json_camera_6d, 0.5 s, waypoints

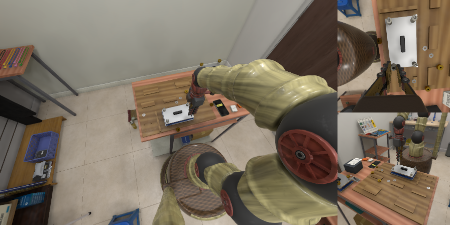R 137 -11 731, 0 48 88, -21 -86 46, 15. Camera 763, 0 -47 -88
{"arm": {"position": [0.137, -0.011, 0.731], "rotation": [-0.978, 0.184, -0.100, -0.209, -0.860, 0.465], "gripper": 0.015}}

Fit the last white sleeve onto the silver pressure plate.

{"arm": {"position": [0.147, -0.012, 0.733], "rotation": [-0.979, 0.178, -0.100, -0.204, -0.862, 0.463], "gripper": 0.012}}
